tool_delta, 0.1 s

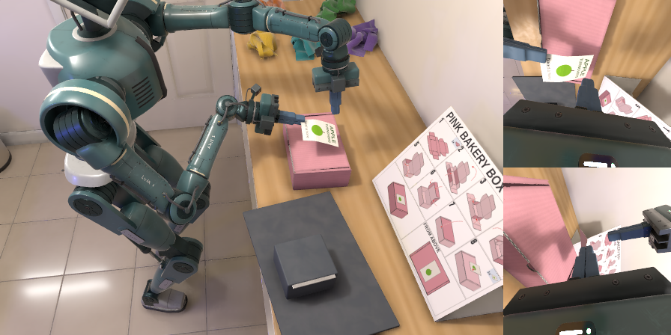R 116 752 852, 98 20 -4, 20 -98 1, 0. L 207 705 840, 11 99 -13, 99 -10 8, 0. Base. Camera 917, -2 74 67, 100 3 0

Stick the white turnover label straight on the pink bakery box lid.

R512502505497497501501 L505505500500500501501 B500500500
